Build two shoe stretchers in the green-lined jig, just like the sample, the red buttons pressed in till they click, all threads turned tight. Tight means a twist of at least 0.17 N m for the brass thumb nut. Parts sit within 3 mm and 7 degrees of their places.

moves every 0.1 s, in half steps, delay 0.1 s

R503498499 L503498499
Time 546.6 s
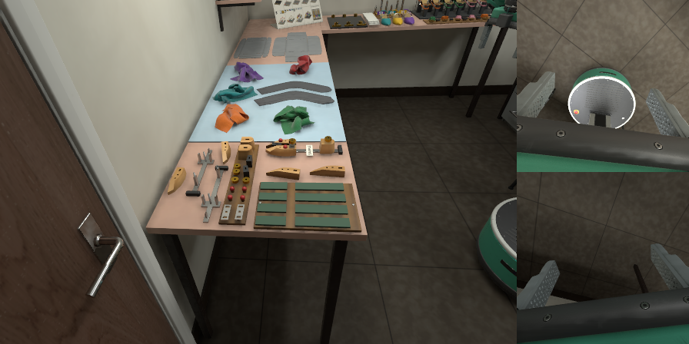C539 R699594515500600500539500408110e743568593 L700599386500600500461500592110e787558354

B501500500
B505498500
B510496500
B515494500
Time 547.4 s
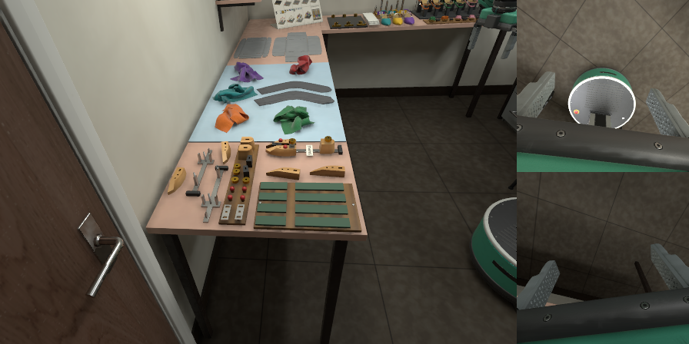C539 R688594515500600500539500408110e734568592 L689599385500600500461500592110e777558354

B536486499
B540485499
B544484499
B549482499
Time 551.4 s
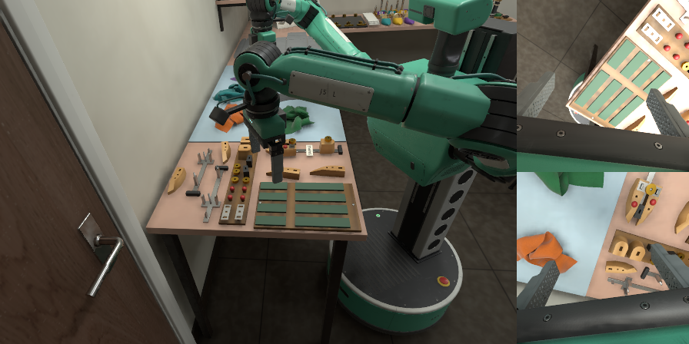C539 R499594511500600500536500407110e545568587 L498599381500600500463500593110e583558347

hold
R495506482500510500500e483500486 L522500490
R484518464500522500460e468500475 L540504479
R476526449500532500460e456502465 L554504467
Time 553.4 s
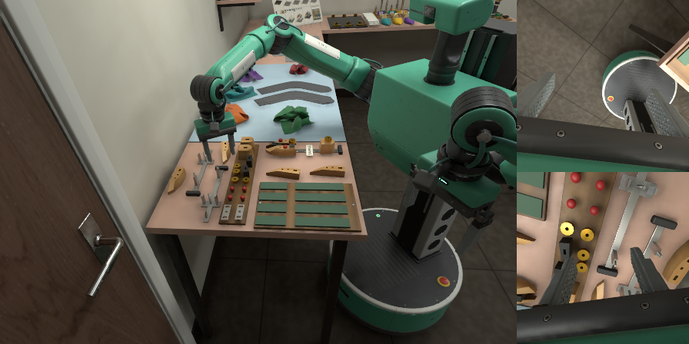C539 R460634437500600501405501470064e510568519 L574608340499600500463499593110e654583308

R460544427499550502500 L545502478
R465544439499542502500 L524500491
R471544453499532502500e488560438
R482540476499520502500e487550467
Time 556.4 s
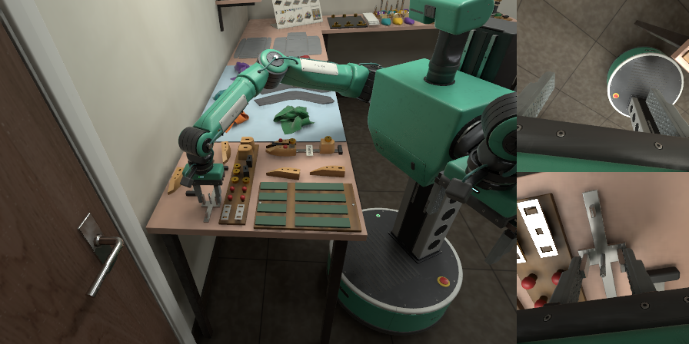C539 R451659418499600500401499510047e504588494 L582609336500600500463500593110e662590307

R501498503500500500490
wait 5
R503496505
hold
R503494505
hold
hold
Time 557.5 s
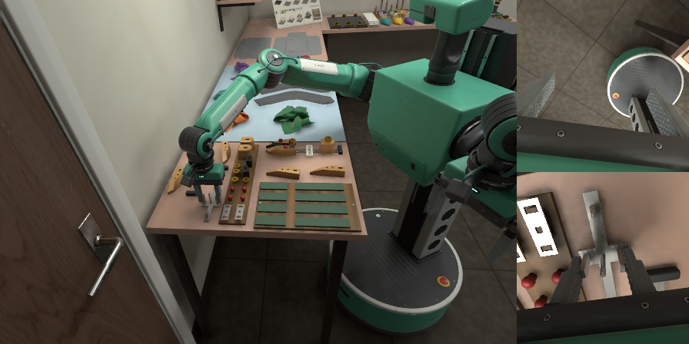C539 R451659419499600500401499510047e504587495 L582609336500600500463500593110e662590307

hold
R501488503
R501476503
R501456503
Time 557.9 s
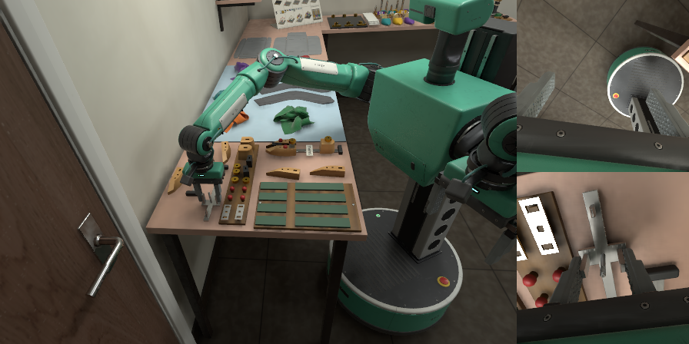C539 R451658419499600500401499510047e504587495 L581609336500600500463500593110e662590307

R503438503502502501500
R510422501502508501500
R522418496502516501500
R547442490500532500500e520456496
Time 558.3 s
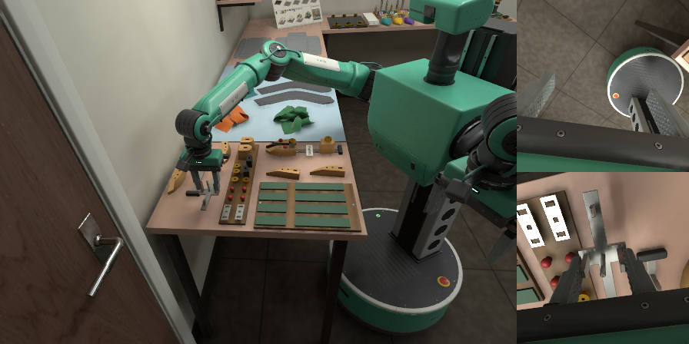C539 R453644419499600500401499515047e506582495 L582609336500600500463500593110e662590307

R570470484500548500500e521454500
R579486481503556499500e521460498
R581492481503558499500e523462495
R581498481501556498500e524464491
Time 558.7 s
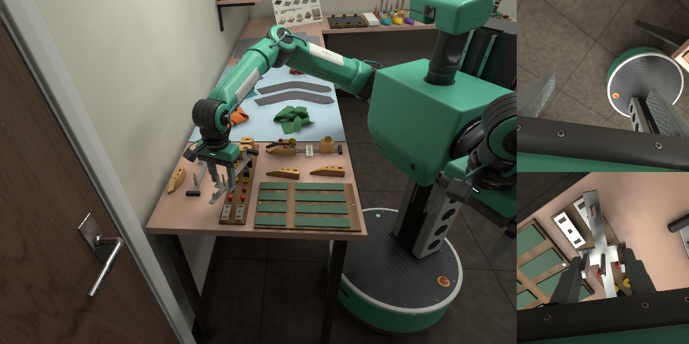C539 R467638414499600500413499549047e511571496 L582609336500600500463500593110e662590307

R582496480500556500500
R582496480502558501500e520474490
R581494481503558499500e514484490
R579496481501556498500e519478485
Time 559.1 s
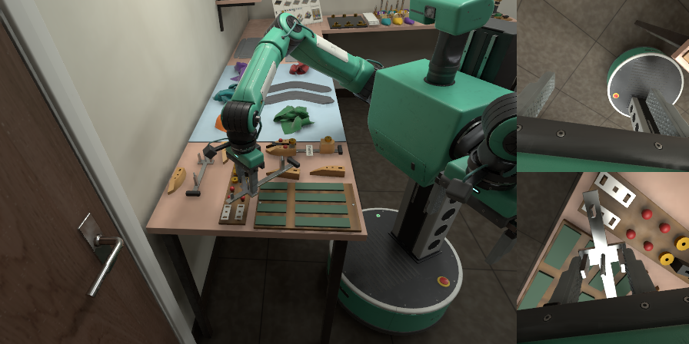C539 R485639409498600500442499582047e516563495 L582609336500600500463500593110e662590307

R579496481501556498500e528470477
R579500481501556498500e534468473
R572504483501552498500
R566516485501546498500
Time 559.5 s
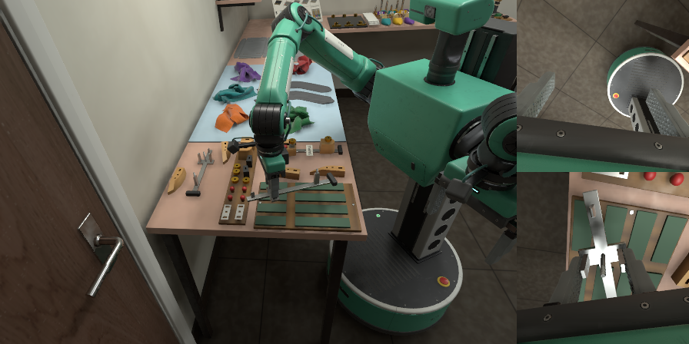C539 R501639405498600500482499598047e522556492 L582609336500600500463500593110e662590307

R556528488501540498500
R540540494501528498500
R524544497501516498500
R513538500
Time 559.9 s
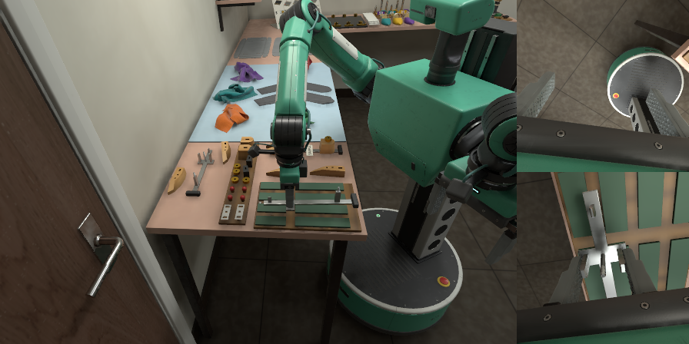C539 R511647402499600501508499600047e528553486 L582609336500600500463500593110e662590307

R506528502500502500500
R501512503
hold
R501496503499500497500
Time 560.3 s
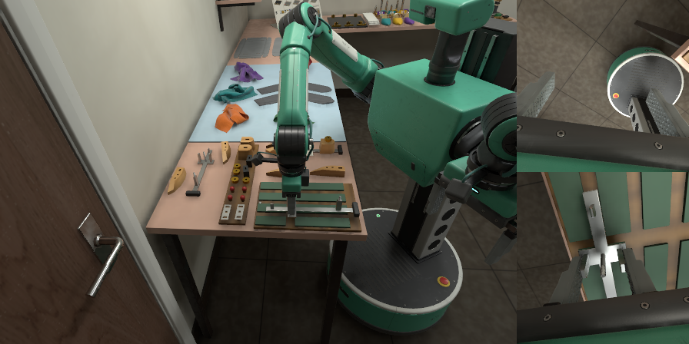C539 R512653401498600501510499599047e527554483 L582609336500600500463500593110e662590307

hold
hold
R499502502498500499500
R497508501
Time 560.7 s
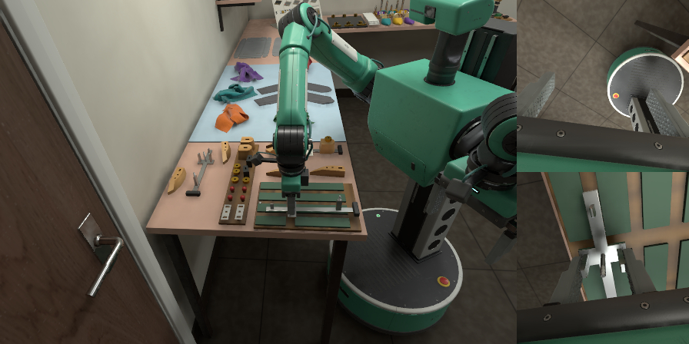C539 R512653401499600501510500599047e527555484 L582609336500600500463500593110e662590307

R497510501498502499500
R499510502e488514498
R501508503e482518503
R501506503e482520503
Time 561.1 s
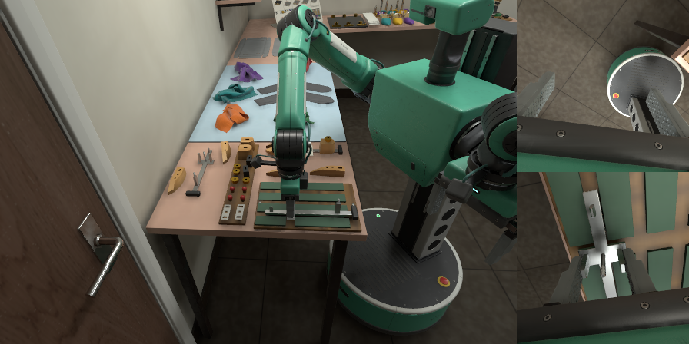C539 R512655401499600500511500599047e526556483 L582609336500600500463500593110e662590307

R501506503e489514501
R501506503e492510498
R501506503e495508496
Re497508497
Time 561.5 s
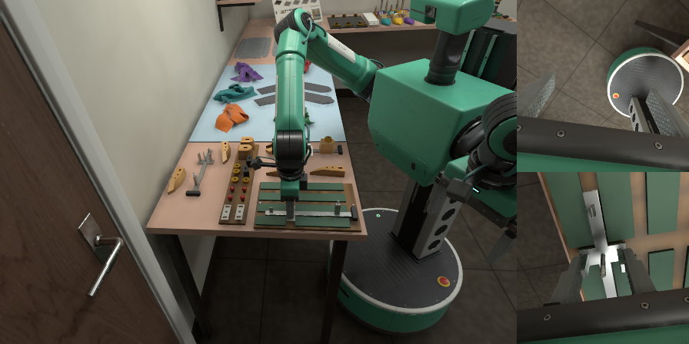C539 R511656401499600500511500599047e524558484 L582609336500600500463500593110e662590307

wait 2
R501502503
R501498503
hold
R499498502
hold
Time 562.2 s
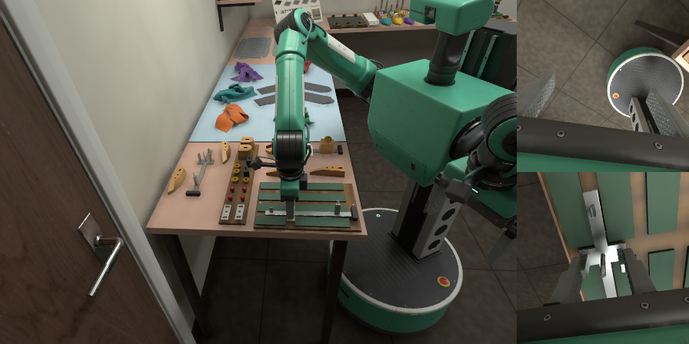C539 R511656401499600500511500599047e524558484 L582609336500600500463500593110e662590307

R502498501
R506496502
hold
R505496506
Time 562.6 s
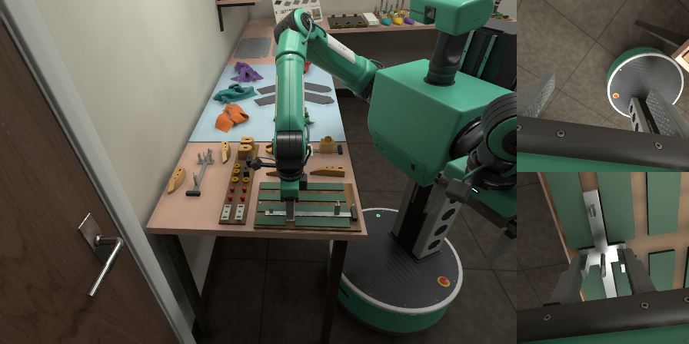C539 R511656401499600500511500599047e524558484 L581609336500600500463500593110e662590307

hold
R501498504
hold
R499496502
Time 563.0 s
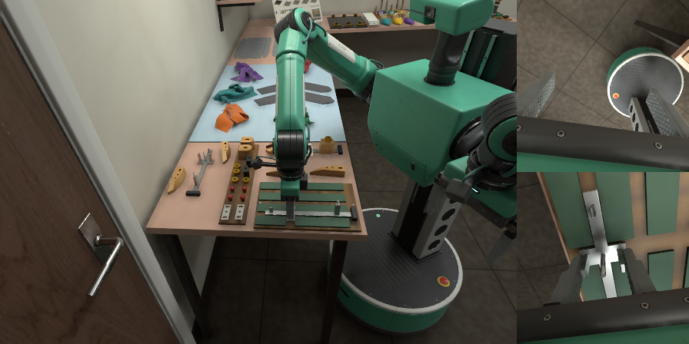C539 R511656401498600500511501599047e524558484 L582609336500600500463500593110e662590307

R500496500
R502498501
R503500503
R503502503
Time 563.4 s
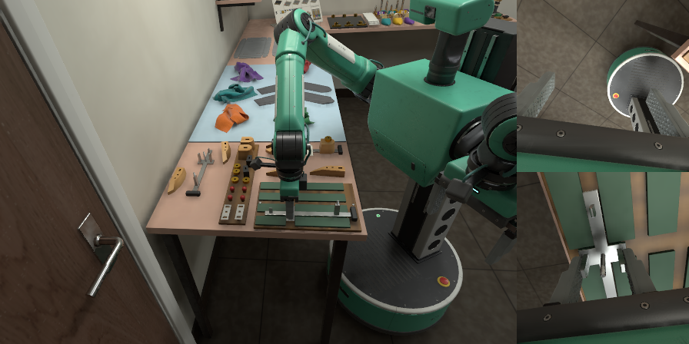C539 R511657401499600500511500599047e524558484 L582609336500600500463500593110e662590307

R501502503
hold
hold
hold
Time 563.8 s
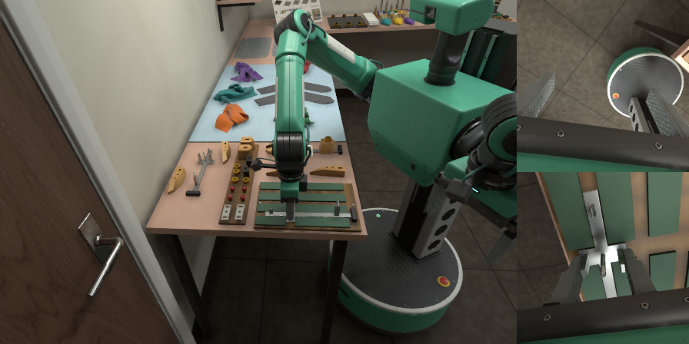C539 R511657401499600500511500599047e524559484 L582609336500600500463500593110e662590307

R501498503499500502510
R501498503499500502507
hold
hold
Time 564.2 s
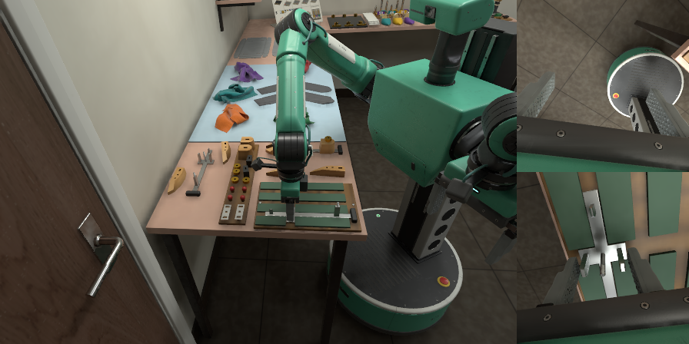C539 R511657401498600500511501599054e524558484 L582609336500600500463500593110e662590307

R501500503
hold
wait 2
R501488503
R501476503
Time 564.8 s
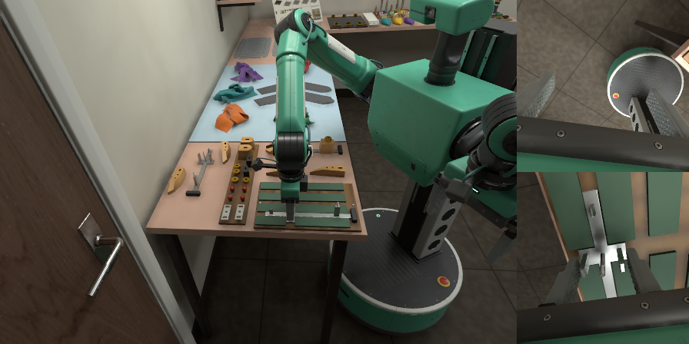C539 R511657401498600500511501599054e524558484 L582609336500600500463500593110e662590307

R501454504
R497440510500496500515
R485442535500480500500
R471456564500464500500
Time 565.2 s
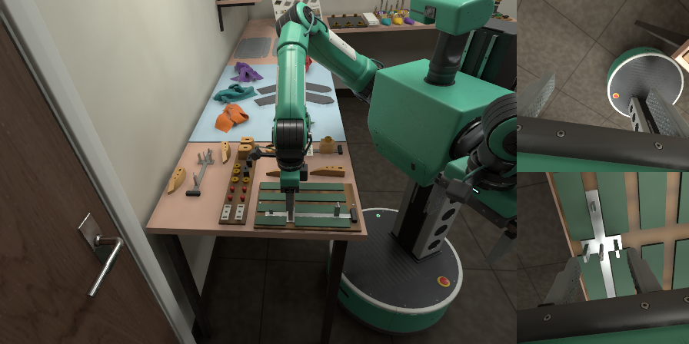C539 R511647403498600500508501600066e525555487 L582609336500600500463500593110e662590307

R464474581500454500500
R465490583500452500500
R465498583500452500500
R465498583500452500500
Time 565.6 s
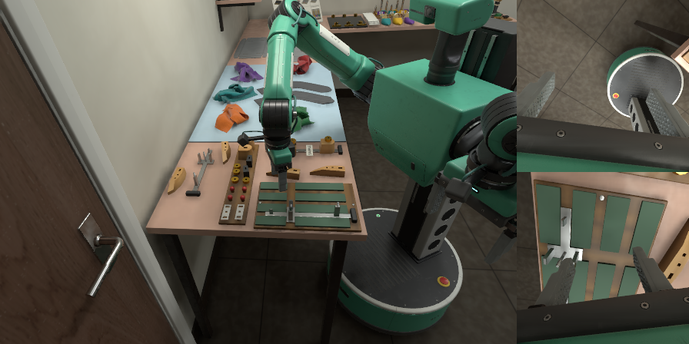C539 R503643420498600499474500597069e520555504 L581609336500600500463500593110e662590307

R465498583500452500500e481518580
R465500583500452500500e486518577
R465500585502452501500
R465500585502452501500
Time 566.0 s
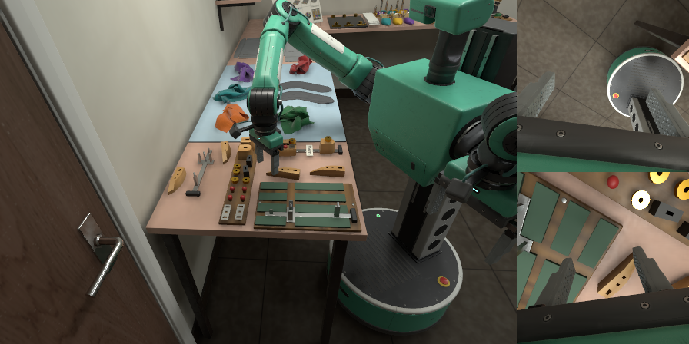C539 R496643438499600499441500581069e516559523 L582609336500600500463500593110e662590307

R465500583500452500500
R464498583500452500500
R464498583500452500500e503528572
R465500583500452500500e508526569
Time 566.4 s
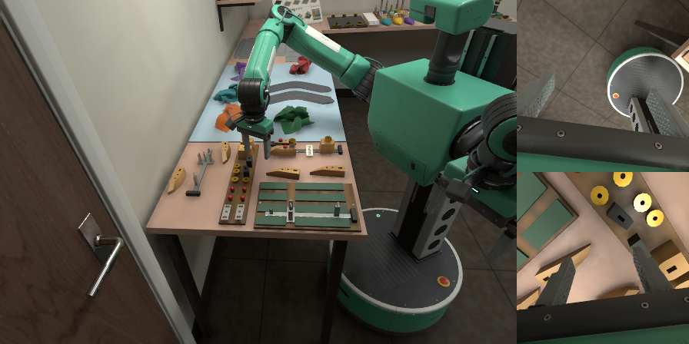C539 R488643456499600500416500554069e515565541 L582609336500600500463500593110e662590307

R467502580499454502500
R468506576501456503500
R472514569502460501500e500550554
R476522557500468500500e496554547
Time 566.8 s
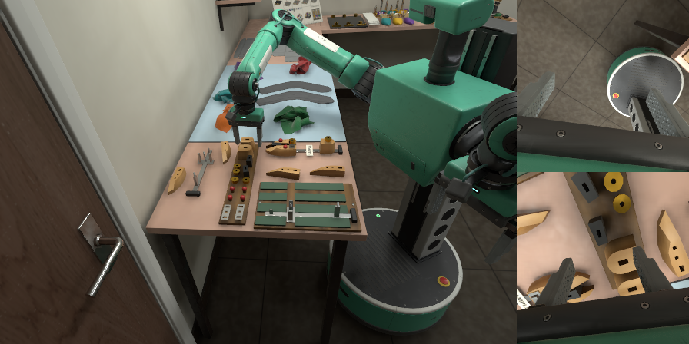C539 R480644473499600500403499523069e517572556 L582609336500600500463500593110e662590307

R484526537500480500500
R495524517500490500500
R501514504
hold
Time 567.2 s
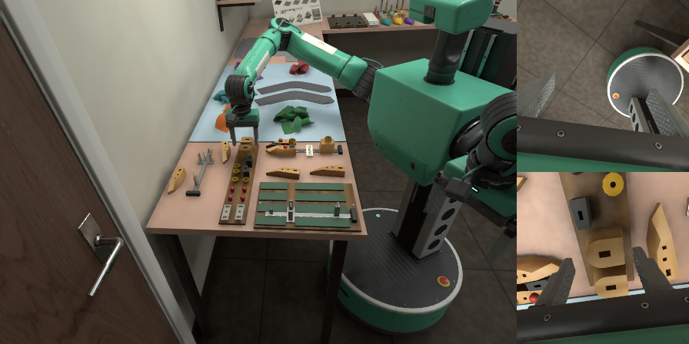C539 R477650479500600500400500510069e517580564 L582609336500600500463500593110e662590307

R501498503
hold
R501500503
R500510500
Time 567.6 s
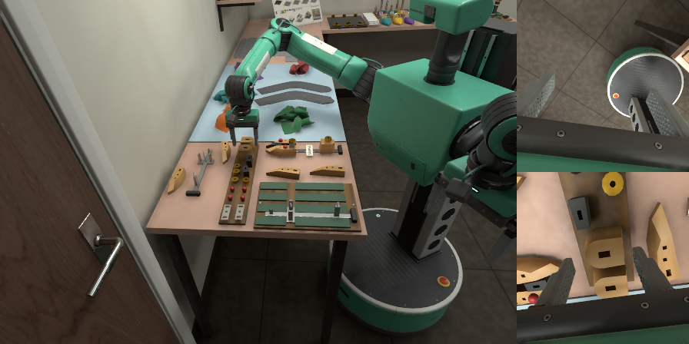C539 R477650479500600500400500510069e517580564 L582609336500600500463500593110e662590307

R500520500502500501500
R499530502
R501534503
R501528503
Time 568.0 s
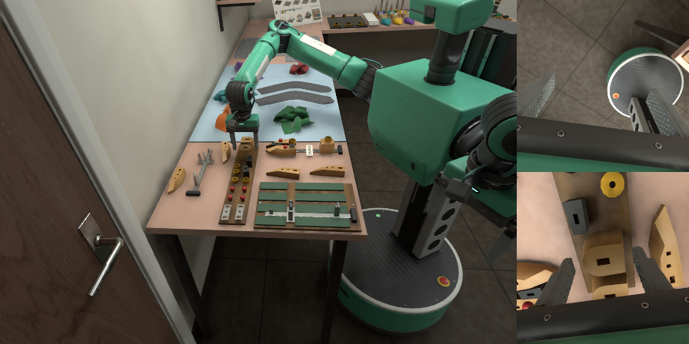C539 R477655479500600501400500510069e515582563 L582609336500600500463500593110e662590307

R502518501
R502508501
hold
hold
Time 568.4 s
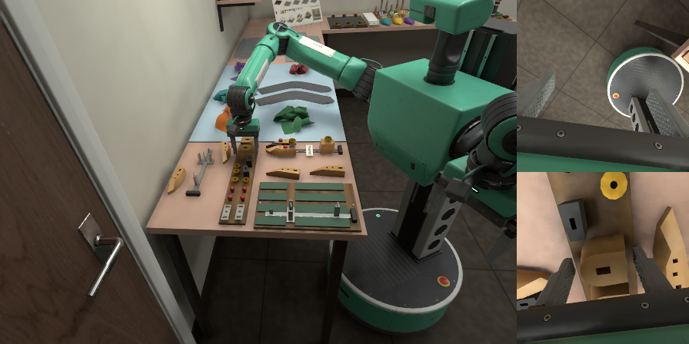C539 R477659479500600501400500510069e515583563 L582609336500600500463500593110e662590307

R502498501500502500460
R502498501500502500460
R501498503500500500460
R501498503500500500490
R502498501500500500490
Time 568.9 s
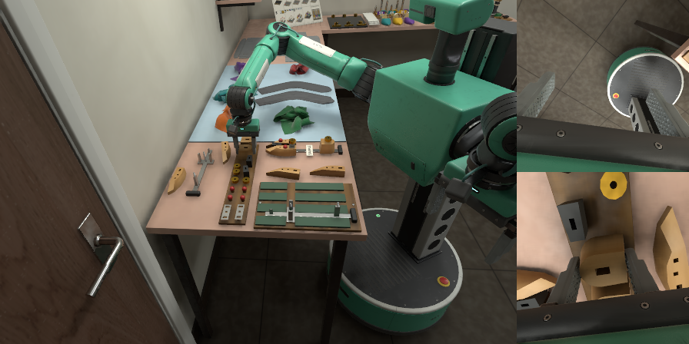C539 R477659479500600501401500510051e515583563 L582609336500600500463500593110e662590307

R500498500500500500490
hold
hold
hold
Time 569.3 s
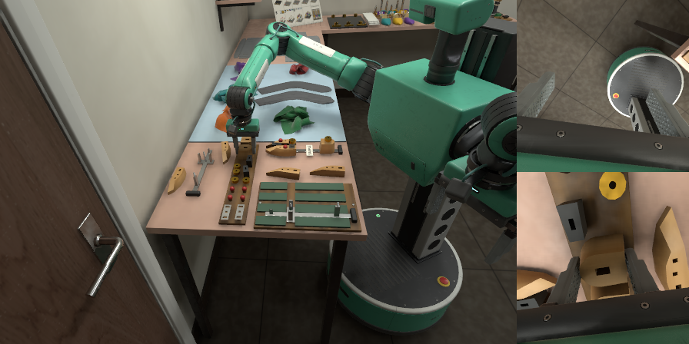C539 R477659479500600501401500510051e514583562 L582609336500600500463500593110e662590307

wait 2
R501488503
R501476503
R502456501
R504440499e511474499
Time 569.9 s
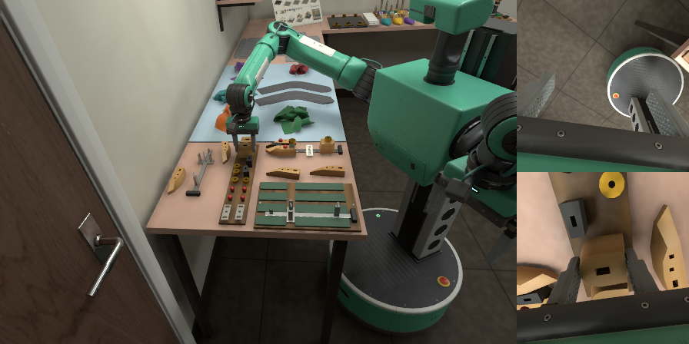C539 R477656480500600501401500510051e515583563 L581609336500600500463500593110e662590307

R512424487e511466491
R526420470e508464482
R545440449e500464466
R559468433e493468454
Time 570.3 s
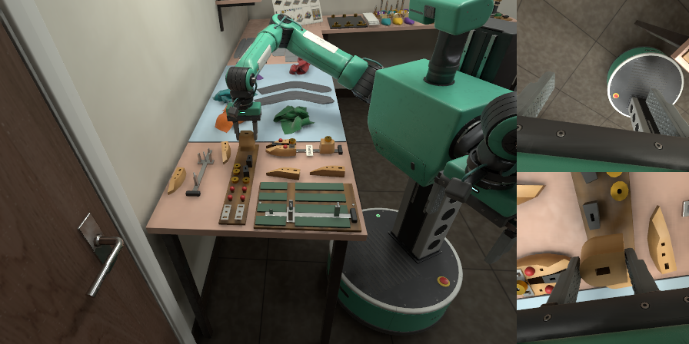C539 R481640475500600501401499511051e517576561 L582609336500600500463500593110e662590307

R566488424e488472444
R569496421e488474438
R569498421e489474434
R568498423498498499500
